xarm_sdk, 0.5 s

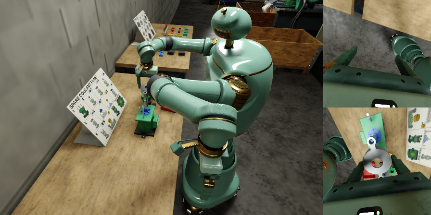R 461 -1 269, 0 -1 -100, 100 -6 0, 78. L 205 580 360, 0 0 -100, 0 -100 0, 110. Base. Camera 299 899 853, 7 -78 -63, -99 -10 2
right.set_servo_cartesian([461.4, -1.2, 269.5, -179.8, 0.6, 86.7])
right.set_gripper_position(600)
left.set_servo_cartesian([205.2, 580.0, 359.9, 179.9, 0.1, 0.0])
left.set_gripper_position(850)
base.move(0.0, 0.0, 0.0)

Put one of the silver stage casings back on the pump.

right.set_servo_cartesian([466.6, 55.4, 264.6, -180.3, 0.1, 86.8])
right.set_gripper_position(522)
left.set_servo_cartesian([205.1, 580.0, 359.9, 179.9, 0.1, 0.0])
base.move(0.0, 0.2, 0.0)
